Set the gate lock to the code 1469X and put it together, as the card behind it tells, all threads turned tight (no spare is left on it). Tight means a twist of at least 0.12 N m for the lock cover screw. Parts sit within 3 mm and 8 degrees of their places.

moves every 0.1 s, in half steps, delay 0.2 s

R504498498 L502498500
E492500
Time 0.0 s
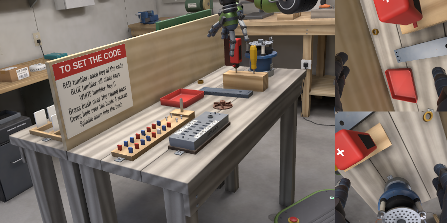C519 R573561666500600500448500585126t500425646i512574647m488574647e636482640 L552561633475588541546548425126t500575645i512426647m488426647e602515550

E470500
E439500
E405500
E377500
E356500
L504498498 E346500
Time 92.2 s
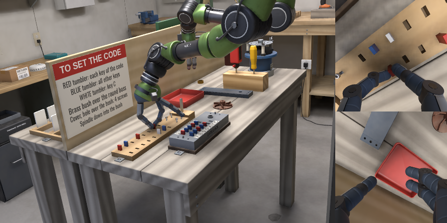C519 R516579627500600500506500400044t500469645i512530646m488530646e594531569 L476608535507600495403506474047t500509646i512397628m488494644e548523485

Lt500492496
hold
hold
L502478499
L502456499
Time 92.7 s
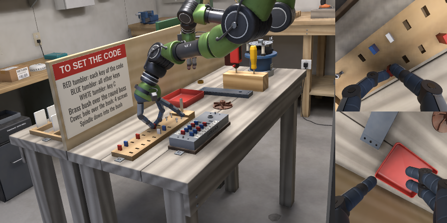C519 R516579627500600500506500400044t500469645i512530646m488530646e594531569 L476608535507600495403506474045t500506645i512397628m488492645e548523485

L510428497
L521416493
L548424487
L576444480
L603466474
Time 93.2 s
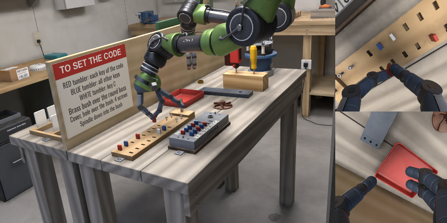C519 R516579627500600500506500400044t500469645i512530646m488530646e594531569 L478596535507600495403505474045t500506645i512397628m488492645e552525482

L621484470
L631492467
L633498466
L621502470
L604510473
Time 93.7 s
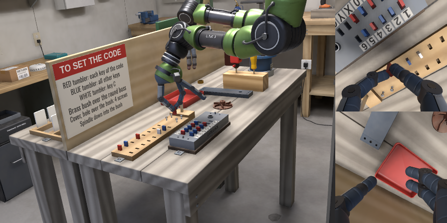C519 R516579627500600500506500400044t500469645i512530646m488530646e594531569 L502592529507600495403505474045t500506645i512397628m488492645e567530469

L574522481
L546532488
L524528493
hold
hold
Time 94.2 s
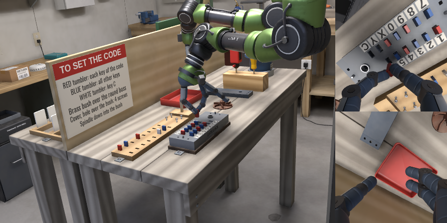C519 R516579627500600500506500400044t500469645i512530646m488530646e594531569 L514596526507600495403505474045t500506645i512397628m488492645e574531461

hold
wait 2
L502502499
L501506502
L501510502
L501514502
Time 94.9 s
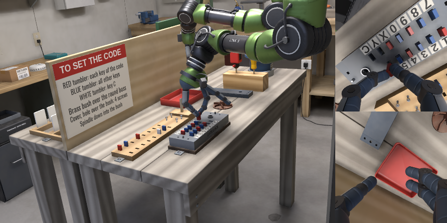C519 R516579627500600500506500400044t500469645i512530646m488530646e594531569 L515597526507600495403506474045t500506645i512397628m488492645e574531461

L502514499
L503514498
L503510498
hold
hold
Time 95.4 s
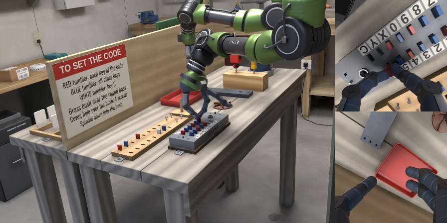C519 R516579627500600500506500400044t500469645i512530646m488530646e594531569 L515600526507600495404506474045t500506645i512397628m488492645e574531461

hold
Lt500503501m500503499
Lt500506501m500497499
Lt500507501
Lt500506501
